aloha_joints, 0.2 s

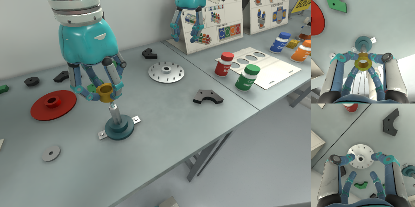R joints 52 55 -49 85 -107 92 120, 506 -344 159, 0 -1 -100, -10 100 -1, 54, tips 0 -34 123, 33 0 124, 0 34 123, -33 0 124. L joints 82 11 -83 83 -98 79 20, 383 -52 145, 0 0 -100, 37 -93 0, 34, tips 0 24 122, 23 0 122, 0 -23 122, -24 0 122. Torso joints 587. Base. Head -29 47. Camera 146 -38 331, 60 -33 -73, -48 -88 0
[1.437, 0.193, -1.454, 1.449, -1.710, 1.384, 0.344, 0.27, 0.000, 0.024, 0.122, 0.023, 0.000, 0.122, 0.000, -0.023, 0.122, -0.024, 0.000, 0.122, 0.913, 0.952, -0.857, 1.487, -1.869, 1.598, 2.094, 0.43, 0.000, -0.034, 0.123, 0.033, 0.000, 0.124, 0.000, 0.034, 0.123, -0.033, 0.000, 0.124, 0.587, 0.000, 0.000, 0.000, -0.501, 0.819]

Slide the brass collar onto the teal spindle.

[1.408, 0.172, -1.481, 1.416, -1.737, 1.355, 0.332, 0.15, 0.000, 0.012, 0.117, 0.006, 0.000, 0.114, 0.000, -0.006, 0.114, -0.006, 0.000, 0.114, 0.913, 0.953, -0.857, 1.488, -1.869, 1.598, 2.095, 0.43, 0.000, -0.034, 0.124, 0.034, 0.000, 0.124, 0.000, 0.034, 0.124, -0.034, 0.000, 0.124, 0.587, 0.000, 0.000, 0.001, -0.501, 0.819]
